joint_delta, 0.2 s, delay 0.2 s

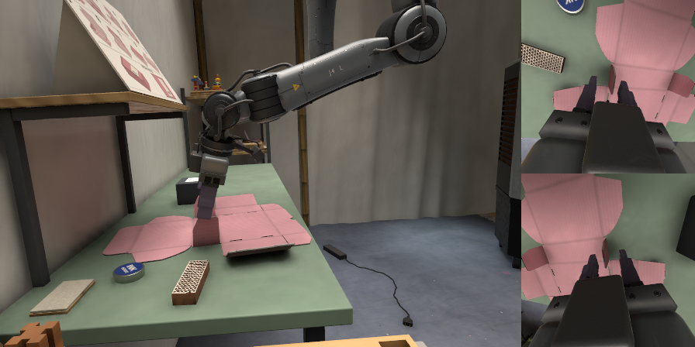R joints -3 -5 -5 79 -9 -61 8, 445 -125 94, 25 18 -95, 10 -98 -16, 40. L joints -6 -4 -7 83 -6 -61 13, 431 129 95, 26 -16 -95, 1 -99 17, 41. Torso joints 659. Base. Camera 396 766 268, -13 -98 -17, -99 14 -6

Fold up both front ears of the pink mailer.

R392518496617501435508500 L395520481608515440506499 B500500500
